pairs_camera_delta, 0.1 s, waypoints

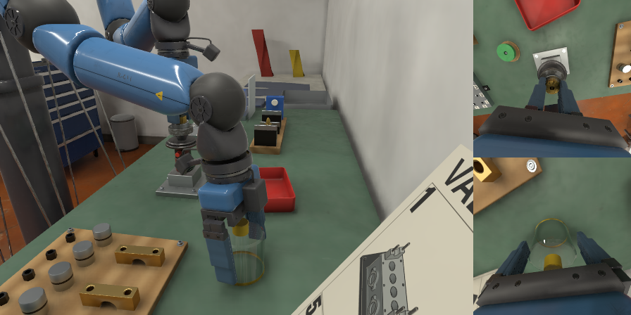R 9 140 459, 16 94 31, 45 -35 82, 94. L -125 -92 670, 2 92 38, -55 33 -77, 27. Camera 340, -2 -92 -38

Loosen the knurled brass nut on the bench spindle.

R: position x=-1 y=-26 z=-10 rotation rx=+0.0 ry=+0.0 rz=+0.1 | L: position x=+1 y=+0 z=+1 rotation rx=-0.6 ry=-24.5 rz=-10.1 grip=-11
